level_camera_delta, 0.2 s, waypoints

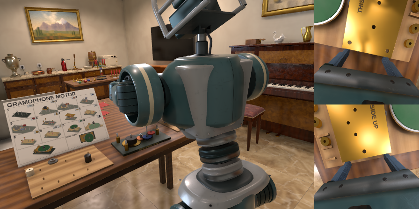R 210 432 1304, -28 94 -19, -55 0 84, 96. L -8 431 1161, 27 95 18, 55 0 -83, 96. Base. Camera 1272, -2 28 96, 100 6 0

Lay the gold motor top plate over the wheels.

R488463485499499502500 L495462489501498499499 B499500500
